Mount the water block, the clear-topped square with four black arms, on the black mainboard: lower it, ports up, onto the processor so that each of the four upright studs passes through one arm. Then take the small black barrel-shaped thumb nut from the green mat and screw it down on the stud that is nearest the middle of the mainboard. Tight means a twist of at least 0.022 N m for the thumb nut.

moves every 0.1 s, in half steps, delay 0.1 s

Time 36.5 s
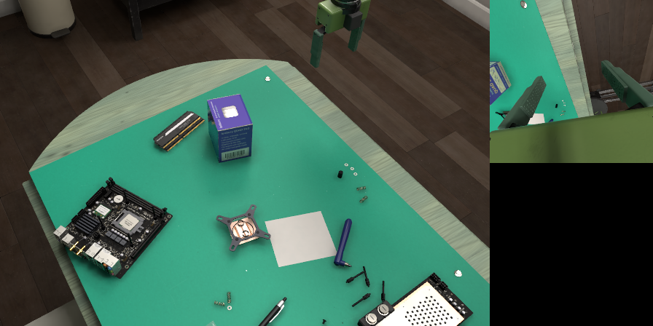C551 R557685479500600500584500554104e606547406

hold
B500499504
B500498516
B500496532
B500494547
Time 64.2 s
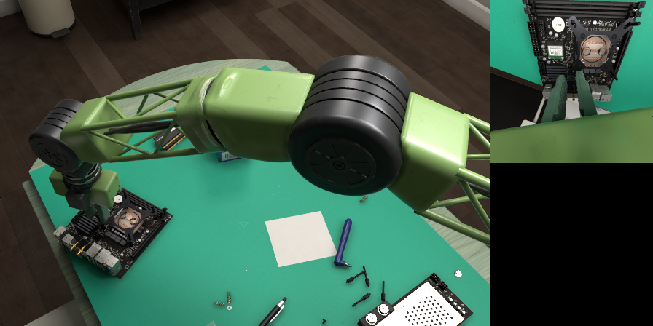C551 R432710379500600500598500481018e532601344

R500500500500418500500
R500500500500416500500
R500500500500416500500
R500500500500416500500
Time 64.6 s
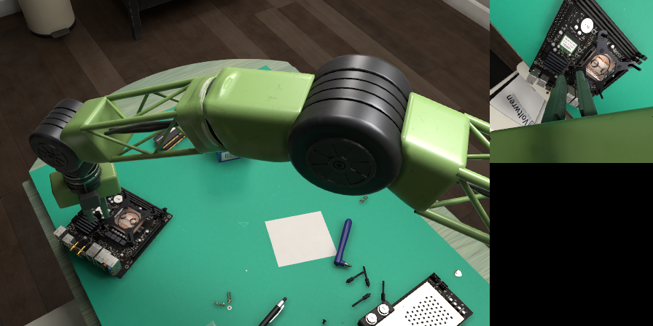C551 R432710379500600500591500541018e532601344

R500500500500416500500
R500500500500418500500
R500500500500418500500
R500500500500416500500
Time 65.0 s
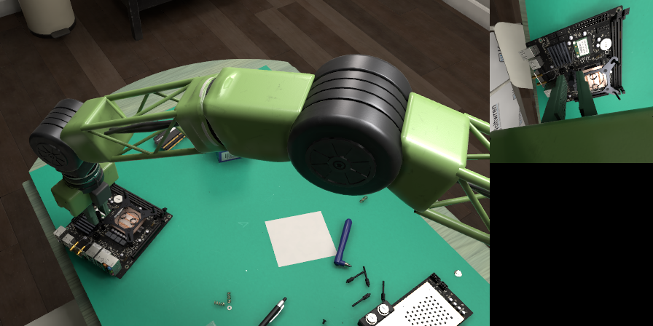C551 R432710379500600500551500586018e532601344

R500500500500416500500
R500500500500416500500
R500500500500416500500
R500500500500418500500
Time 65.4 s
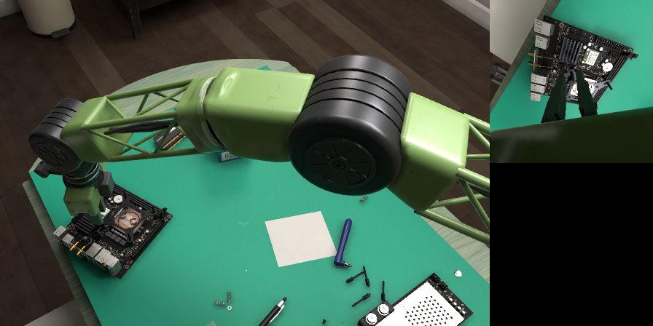C551 R432710379500600500484500599018e532602344

R500500500500418500500
R500500500500416500500
R500500500500416500500
R500500500500416500500
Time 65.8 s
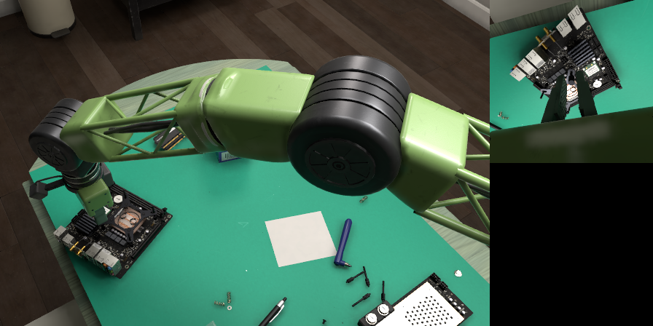C551 R432710379500600499435501576018e532602344

R500500500500416500500
R500500500502418501500
R500500500502418501500
R500500500500416500500
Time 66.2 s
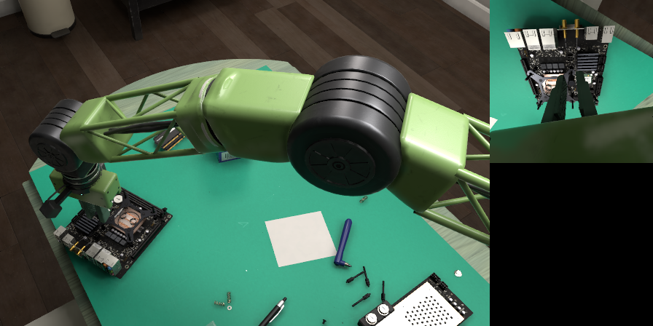C551 R432710379500600500403500525018e532602344

R500502500500420500500
R500500500500448500500
R500498500500480500500
hold
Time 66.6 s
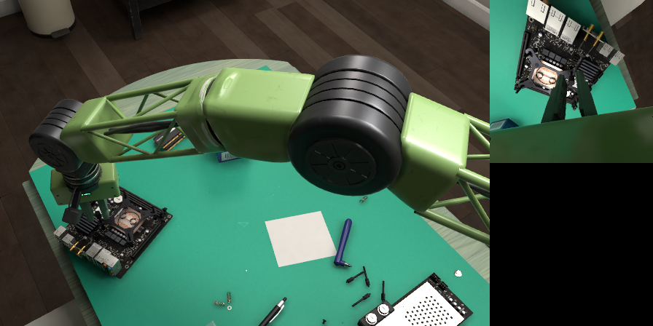C551 R432710379500600500402500479018e532601344

R500502500500500500490
hold
hold
hold
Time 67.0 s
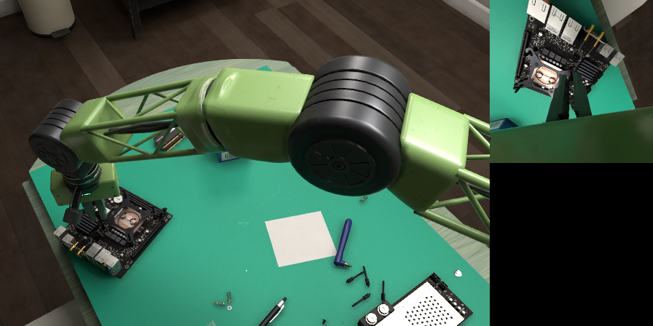C551 R432710379500600500402500479010e532602344

hold
hold
R500500500500534500500
R500500500500568500500
R500500500500582500500
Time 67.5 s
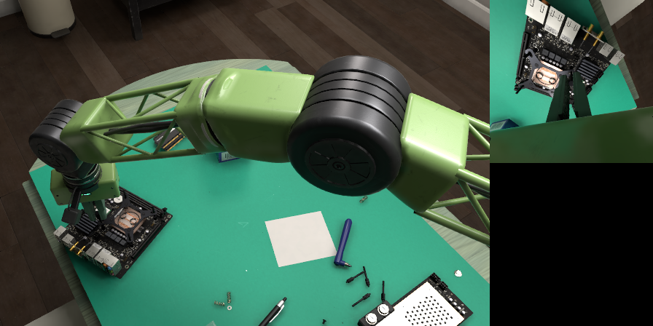C551 R432710379500600500401500488009e532602344

R500500500500582500500
R500500500500582500500
R500500500500582500500
R500500500500584500500
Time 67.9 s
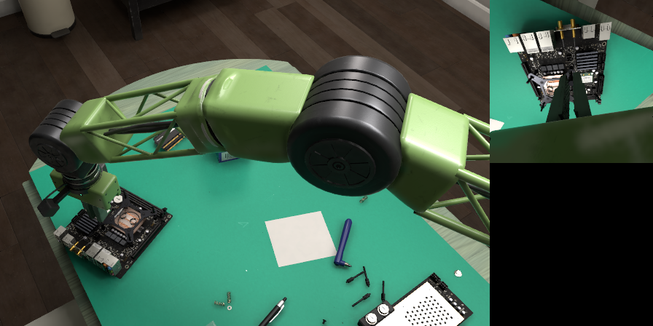C551 R432710379500600500411500546009e532602344

R500500500500584500500
R500500500500582500500
R500500500500582500500
R500498500500582500500
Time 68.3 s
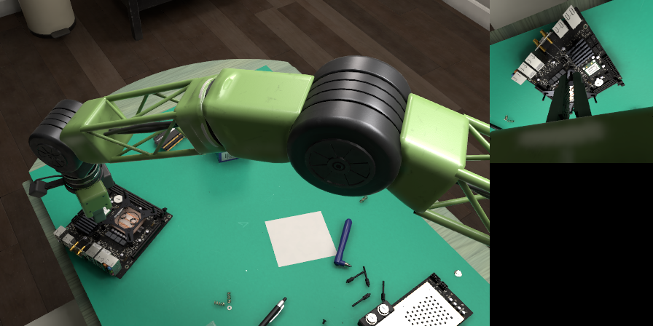C551 R432710379500600500454500589009e532602344

R500498500500582500500
R500500500500582500500
R500500500500584500500
R500498500500584500500
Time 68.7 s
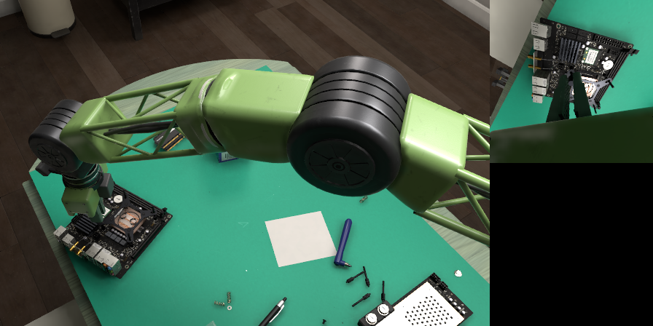C551 R432710379500600500513500599009e532602344

R500498500500582500500
R500498500500582500500
R500498500500582500500
R500498500500582500500
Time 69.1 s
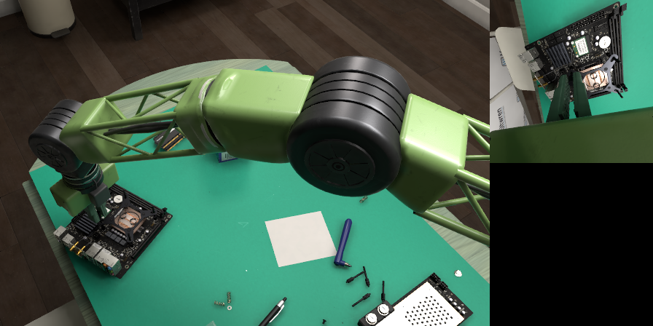C551 R432710379500600500568500573009e532602344

R500498500500584500500
R500498500500584500500
R500498500500582500500
R500498500500582500500
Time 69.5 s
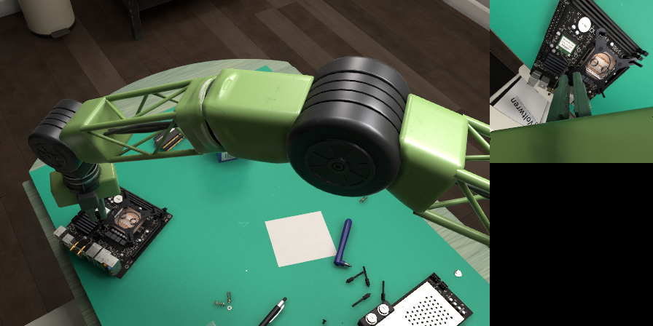C551 R432710379500600500598500521009e532602344

R500498500500582500500
R500498500500582500500
R500498500500582500500
R500498500500584500500
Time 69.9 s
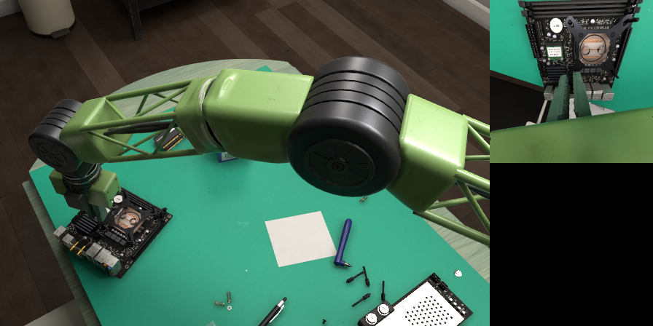C551 R432711380500600500592500462009e532602344

R500498500500584500500
R500498500500582500500
R500498500500582500500
R500498500500582500500
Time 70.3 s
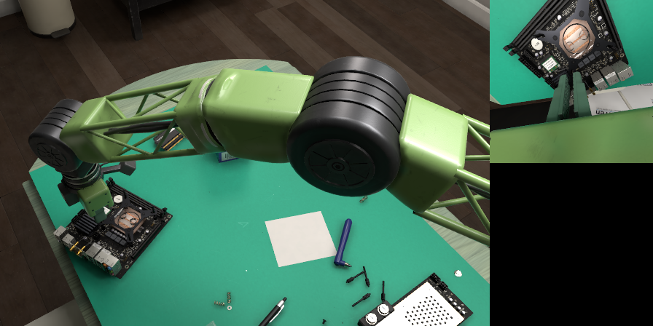C551 R432711380500600500553500415009e532602344

R500498500500582500500
R500498500500562500500
R500498500500530500500
hold
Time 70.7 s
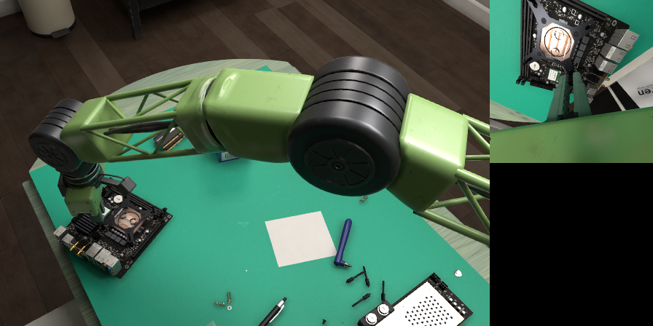C551 R432711380500600500501500400009e532602344

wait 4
R500496500
hold
hold
R500496500500500500509
hold
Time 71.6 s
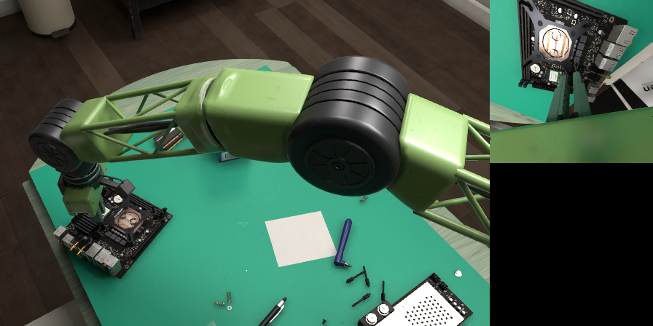C551 R432711380500600500498500400009e532602344

hold
hold
R500502500500492500500
R500500500500462500500
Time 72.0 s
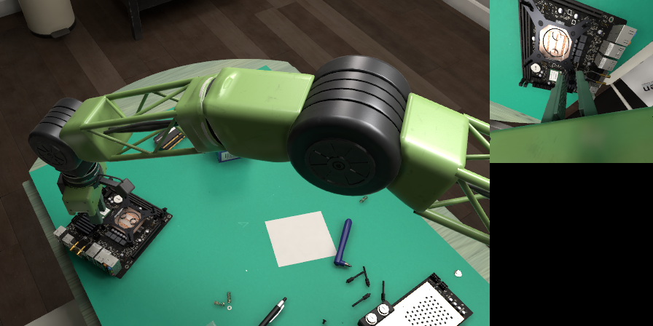C551 R432710380500600500498500400018e532602344

R500500500500432500500
R500500500500420500500
R500500500500418500500
R500500500500418500500
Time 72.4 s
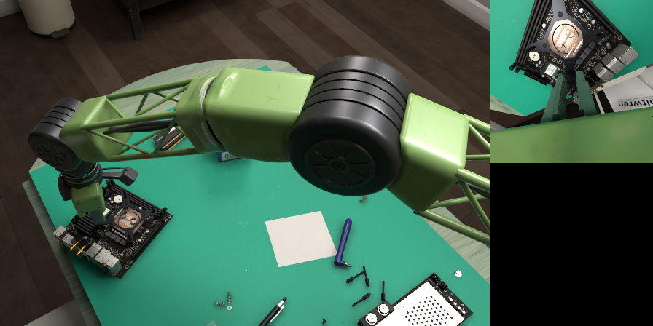C551 R432710380500600500538500407018e532602344

R500500500500418500500
R500500500500418500500
R500500500500416500500
R500500500500416500500
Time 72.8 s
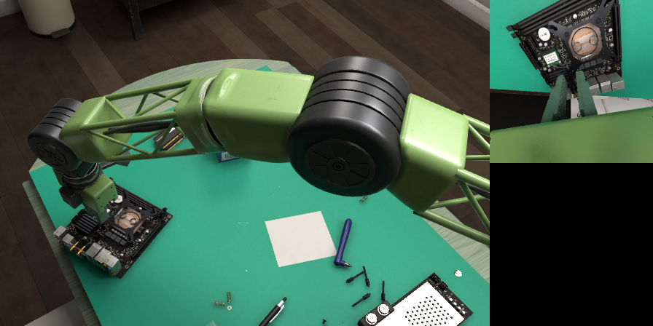C551 R432710380500600500584500445018e532602344

R500500500500418500500
R500500500500418500500
R500500500500418500500
R500500500500418500500
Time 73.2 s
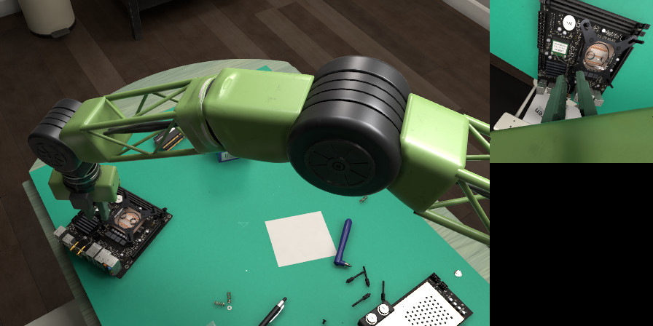C551 R432710380500600500600500504018e532602344

R500500500500418500500
R500500500500416500500
R500500500498416499500
R501500498498418499500
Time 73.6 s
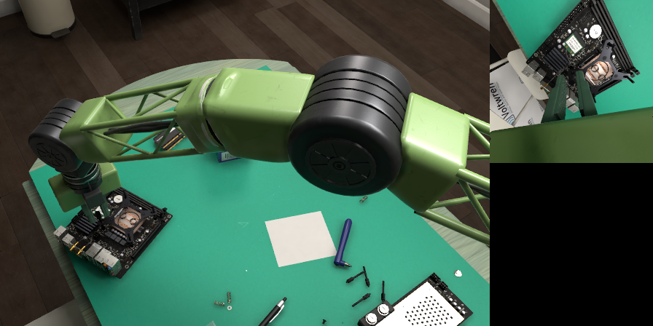C551 R432710380500600500580500560018e532601344

R500500500500418500500
R500500500500418500500
R500500500500418500500
R500500500500418500500
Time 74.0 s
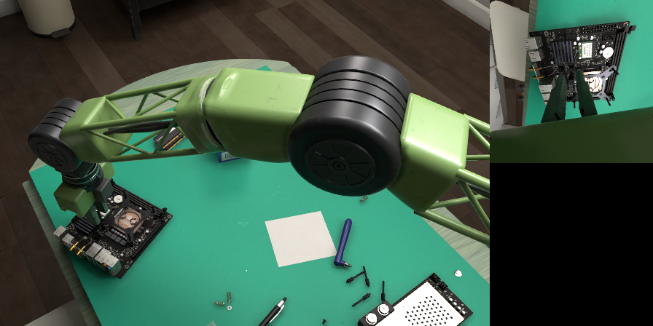C551 R432710379500600500531500595018e532602344

R500498500500418500500
R500500500500416500500
R500500500500416500500
R500500500500418500500
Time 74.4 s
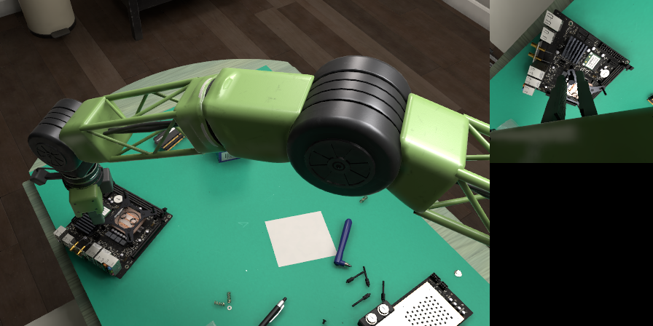C551 R432710379500600500470500596018e532602344

R500502500500418500500
R500500500500418500500
R500500500500418500500
R500500500500418500500
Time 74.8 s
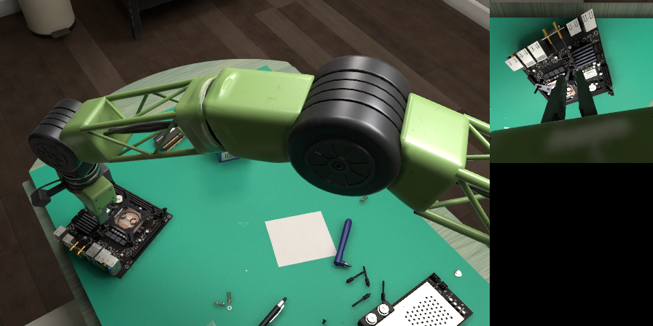C551 R432710379500600500421500561018e532601344

R500500500500416500500
R500498500500416500500
R500500500500418500500
R500500500500442500500
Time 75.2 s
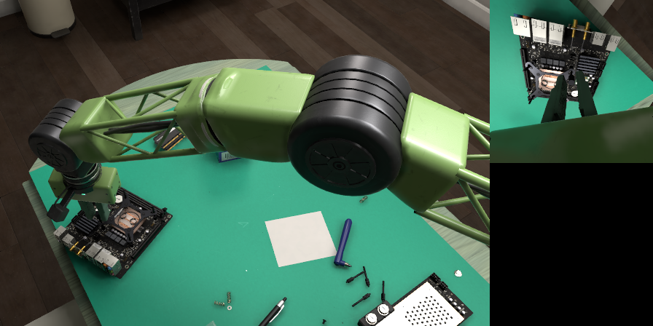C551 R432710379500600500400500505018e532601344

hold
R500500500500496500500
R500502500500500500490
hold
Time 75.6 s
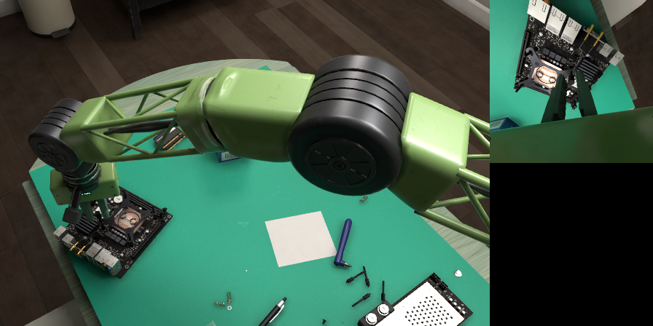C551 R432710379500600500402500479018e532601344

hold
hold
hold
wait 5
R500500500500534500500
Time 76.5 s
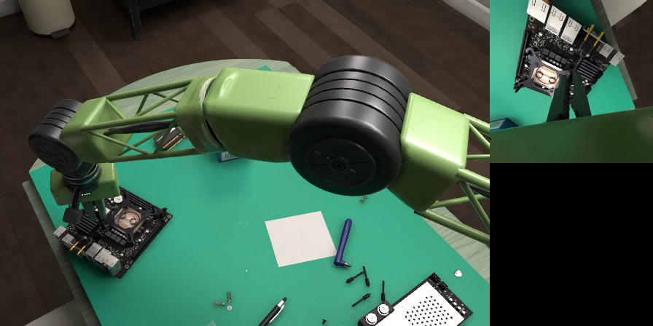C551 R432710379500600500402500479009e532601344

R500500500500568500500
R500500500500582500500
R502500501500582500500
R502500501500582500500
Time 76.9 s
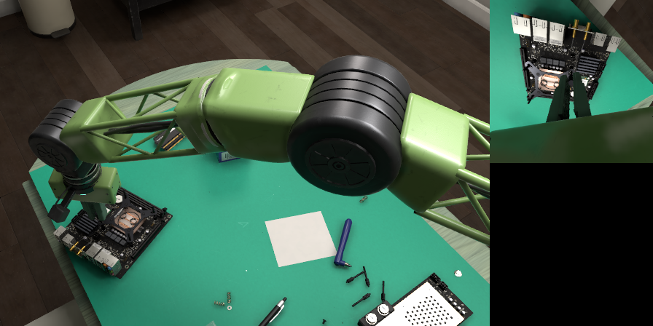C551 R432710379500600500402500518009e532601344

R500500500500582500500
R500500500500582500500
R500500500500582500500
R500500500500584500500
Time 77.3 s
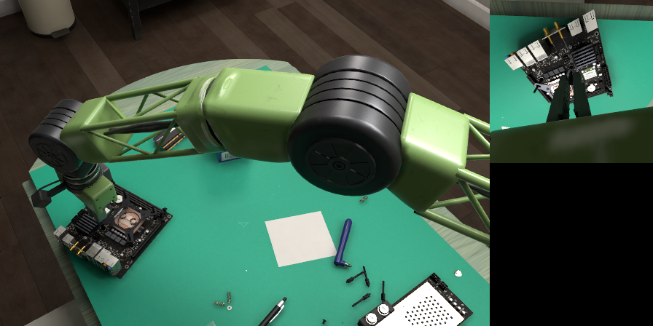C551 R432710380500600500429500571009e532601344

R500500500500584500500
R500500500500582500500
R500500500500582500500
R500500500500582500500
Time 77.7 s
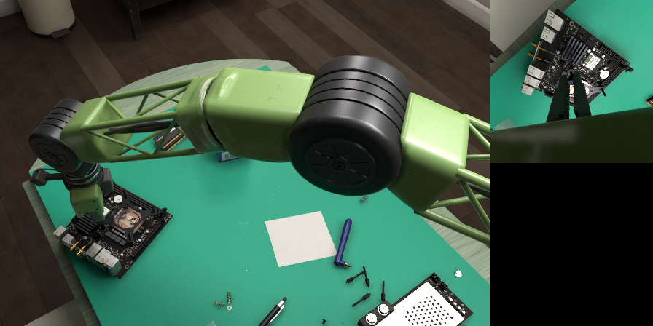C551 R432710379500600500483500599009e532601344

R502500501500582500500
R502500501500582500500
R500500500500584500500
R500500500500584500500
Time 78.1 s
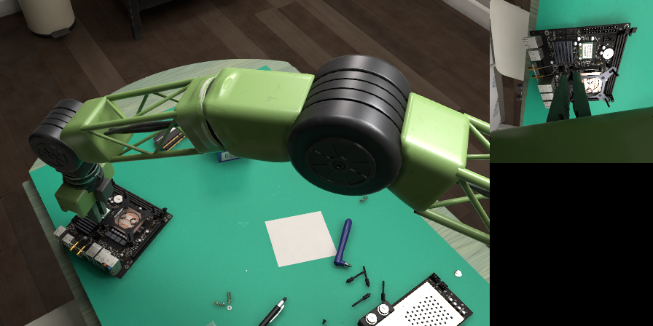C551 R432710380500600500542500591009e532601344

R500500500500582500500
R500500500500582500500
R500500500500582500500
R500500500500582500500
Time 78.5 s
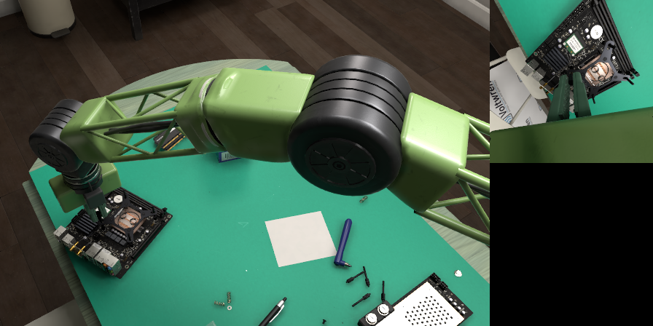C551 R432710380500600500587500550009e532601344

R500500500500584500500
R500500500500584500500
R500500500500582500500
R500500500500582500500
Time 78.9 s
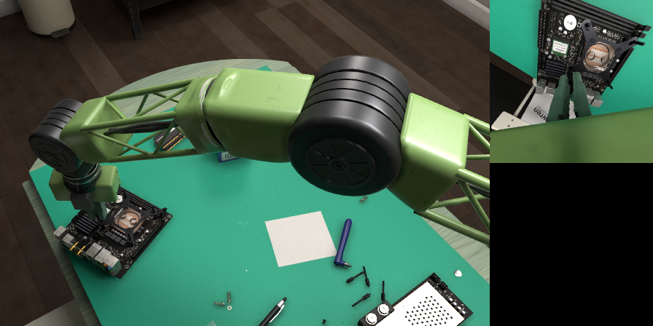C551 R432710380500600500600500490009e532602344

R500500500500582500500
R500500500500582500500
R500500500500582500500
R500500500500584500500
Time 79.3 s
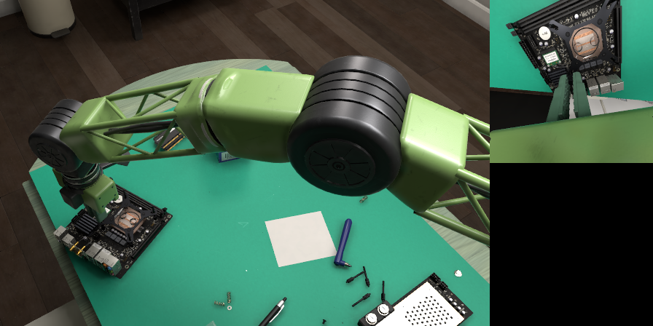C551 R432710379500600500576500436009e532602344

R500500500500584500500
R500500500500582500500
R500500500500582500500
R500500500500562500500
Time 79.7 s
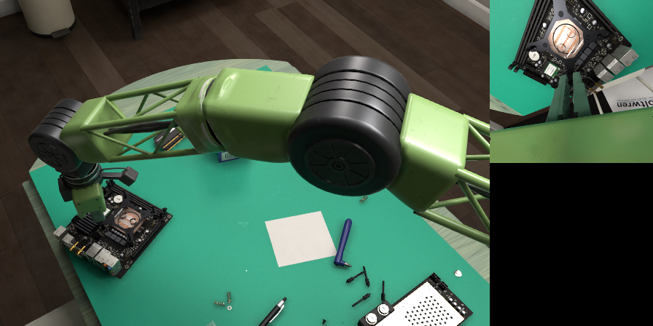C551 R432710379500600500525500403009e532602344

R500500500500528500500
hold
R500500500500500500500
R500500500500500500509
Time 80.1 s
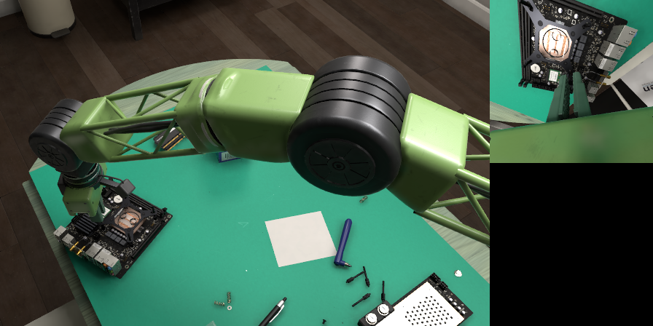C551 R432710379500600500498500400009e532602344

hold
hold
hold
hold
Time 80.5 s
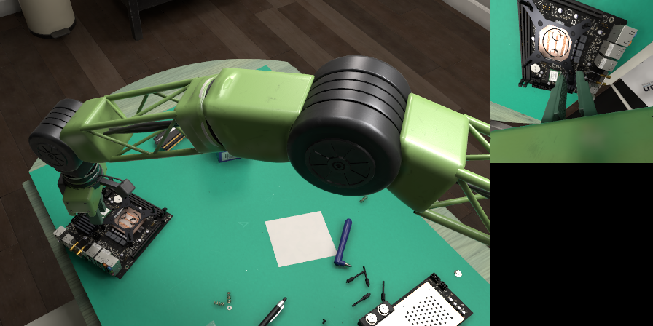C551 R432710379500600500498500400018e532602344

R500500500500478500500
R500500500500446500500
R500500500500424500500
R500500500500418500500
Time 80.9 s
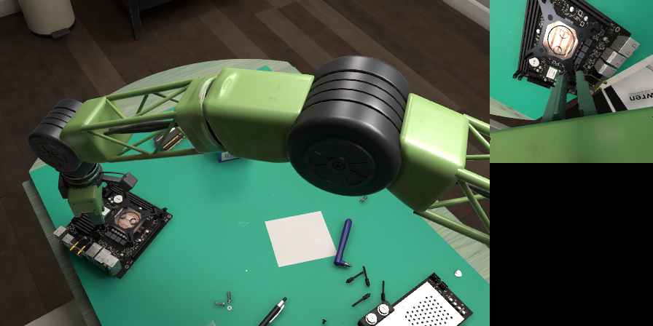C551 R432710379500600500523500403018e532602344

R500500500500418500500
R500500500500418500500
R500500500500418500500
R500500500500418500500
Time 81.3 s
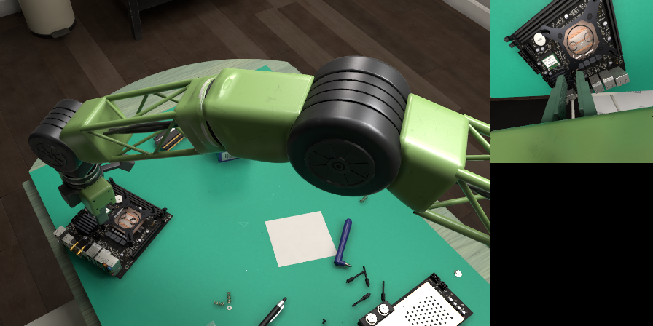C551 R432710379500600500575500433018e532602344

R500500500500418500500
R500500500500416500500
R500500500500416500500
R500500500500418500500
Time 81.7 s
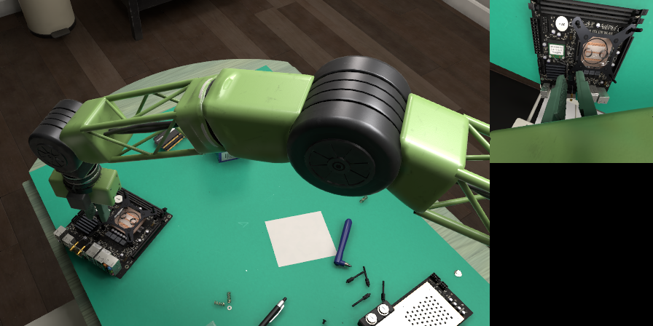C551 R432710380500600500599500489018e532602344

R500500500500418500500
R500500500500418500500
R500500500500418500500
R500500500500418500500
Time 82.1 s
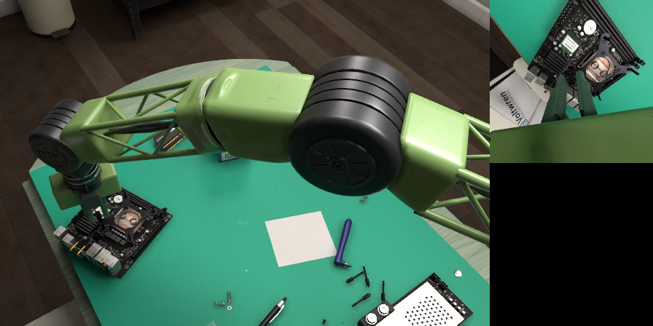C551 R432710380500600500588500547018e532602344

R500500500500418500500
R502500501500416500500
R502500501500416500500
R500500500500418500500
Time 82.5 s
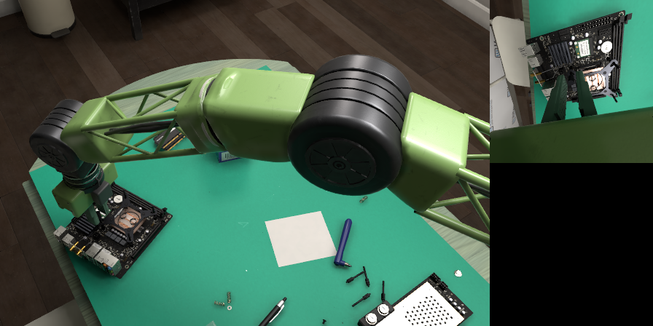C551 R432710380500600500545500589018e532601344

R498500499500418500500
R500500500500418500500
R500500500500418500500
R500500500500418500500
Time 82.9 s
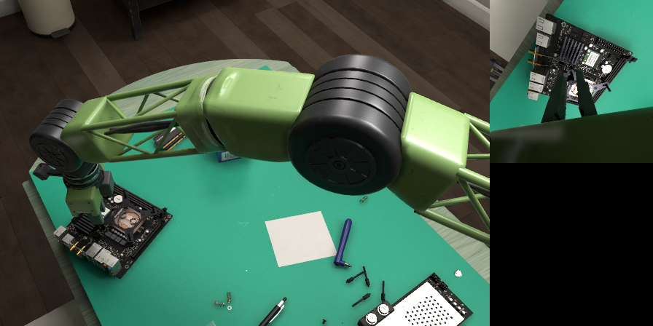C551 R432710380500600500486500599018e532601344

R500500500501416498500
R500500500500416500500
R500500500500418500500
R502500501500418500500
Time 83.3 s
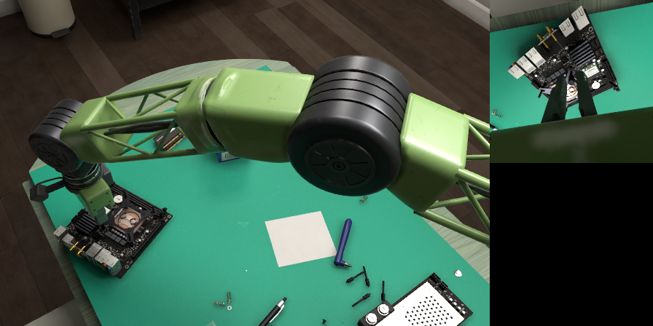C551 R432710379500600500431500573018e532602344

R500500500500418500500
R500500500500418500500
R500500500500418500500
R500498500500418500500
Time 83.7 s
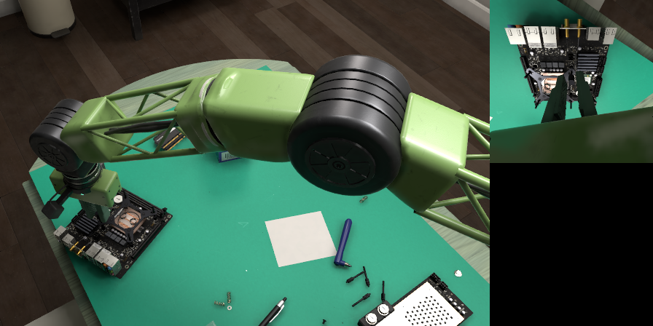C551 R432710380500600500402500520018e532602344

R500500500500428500500
R500500500500458500500
R500500500500486500500
hold
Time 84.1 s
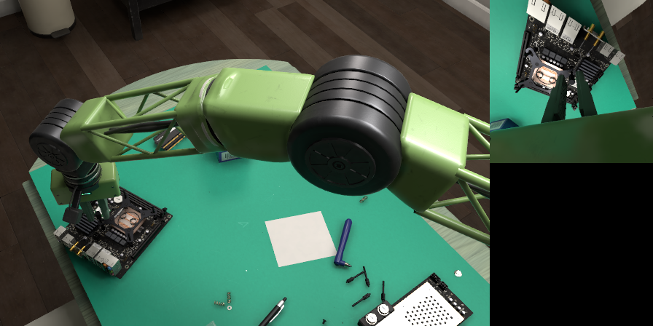C551 R432710380500600500402500479018e532602344

R500500500500500500491
hold
hold
hold
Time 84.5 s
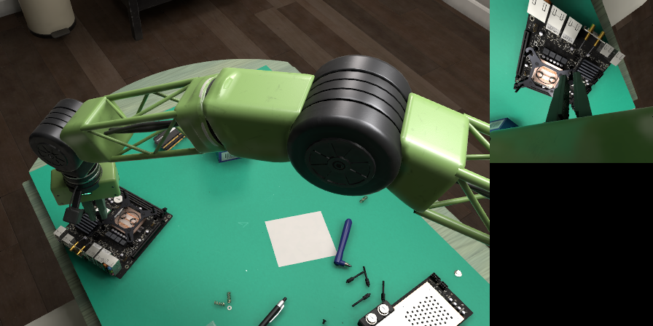C551 R432710380500600500402500479010e532602344

hold
R500500500500500500497
hold
hold
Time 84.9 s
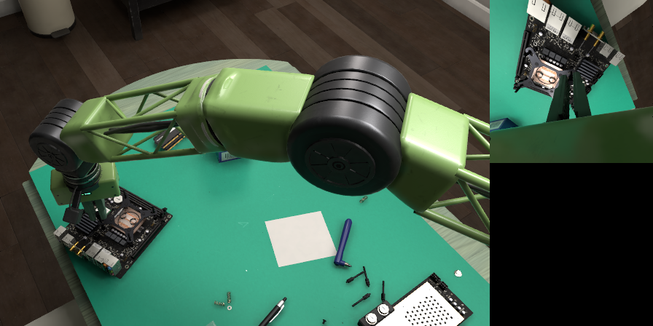C551 R432710380500600500402500479009e532602344

R500500500500534500500
R500500500500568500500
R500500500500582500500
R500500500500582500500
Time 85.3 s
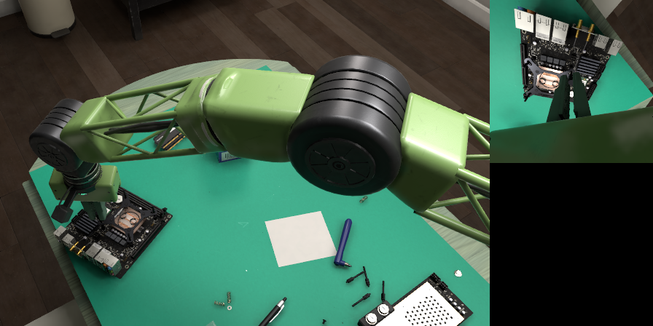C551 R432710380500600500401500511009e532602344

R500500500500582500500
R500500500500584500500
R500500500500584500500
R500500500500582500500
